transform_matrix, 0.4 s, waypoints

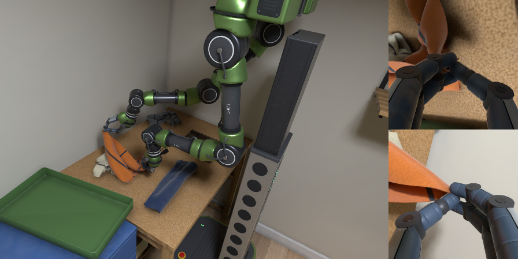R 643 209 195, 68 47 -56, 46 32 83, 0, tips 0 0 144, 12 4 146, -12 1 146. L 385 212 92, 48 -24 -84, -79 29 -54, 0, tips 0 4 145, 12 -5 148, -12 0 145. Base. Camera -218 998 939, 37 -77 -52, -86 -50 13
right matrix: -0.570 0.460 0.680 0.643 0.822 0.319 0.472 0.209 0.000 0.828 -0.560 0.195; gripper: 0.000; thumb: 0.000 0.000 0.144; index: 0.012 0.004 0.146; middle: -0.012 0.001 0.146
left matrix: -0.370 -0.794 0.482 0.385 -0.928 0.288 -0.238 0.212 0.051 -0.536 -0.843 0.092; gripper: 0.000; thumb: 0.000 0.004 0.145; index: 0.012 -0.005 0.148; middle: -0.012 0.000 0.145
base: 0.000 0.000 0.000

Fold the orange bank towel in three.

right matrix: -0.571 0.460 0.681 0.643 0.821 0.319 0.473 0.209 0.000 0.829 -0.560 0.163; thumb: 0.000 0.019 0.131; index: 0.012 -0.011 0.138; middle: -0.012 -0.016 0.136
left matrix: -0.370 -0.793 0.484 0.385 -0.928 0.289 -0.236 0.212 0.048 -0.536 -0.843 0.091; thumb: 0.000 -0.018 0.132; index: 0.012 0.017 0.136; middle: -0.012 0.012 0.138
